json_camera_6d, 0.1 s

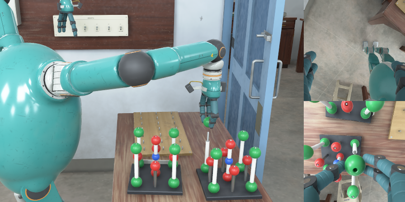R 189 66 1179, 0 94 34, -16 -34 93, 28, tips 0 -23 145, 12 22 146, -12 22 146. L -398 -332 1705, 0 94 34, 61 27 -74, 126, tips 0 75 145, 12 -74 147, -12 -74 147. Base. Camera 657, 1 -94 -34
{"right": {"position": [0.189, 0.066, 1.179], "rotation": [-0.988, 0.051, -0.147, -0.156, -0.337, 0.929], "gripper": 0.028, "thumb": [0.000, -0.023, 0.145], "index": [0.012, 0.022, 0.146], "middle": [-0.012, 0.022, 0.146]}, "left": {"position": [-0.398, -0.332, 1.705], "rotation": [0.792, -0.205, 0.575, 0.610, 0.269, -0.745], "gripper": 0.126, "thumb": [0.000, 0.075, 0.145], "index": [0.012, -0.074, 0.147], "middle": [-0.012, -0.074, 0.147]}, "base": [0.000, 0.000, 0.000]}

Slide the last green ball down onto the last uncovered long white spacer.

{"right": {"position": [0.189, 0.079, 1.184], "rotation": [-0.988, 0.050, -0.147, -0.156, -0.336, 0.929], "gripper": 0.013, "thumb": [0.000, -0.015, 0.142], "index": [0.012, 0.017, 0.145], "middle": [-0.012, 0.017, 0.145]}, "left": {"position": [-0.398, -0.332, 1.705], "rotation": [0.792, -0.205, 0.575, 0.611, 0.269, -0.745], "gripper": 0.126, "thumb": [0.000, 0.075, 0.145], "index": [0.012, -0.074, 0.147], "middle": [-0.012, -0.074, 0.147]}, "base": [0.000, 0.000, 0.000]}
